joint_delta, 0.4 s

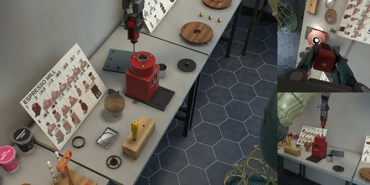R joints 146 29 27 90 -41 -71 -50, 789 -288 416, 1 -1 -100, 96 -26 1, 42. Torso joints 642. Base. Camera 485 972 1452, 14 -64 -75, -98 -21 0

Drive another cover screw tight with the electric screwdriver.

R502502503496504494492490 B500500500
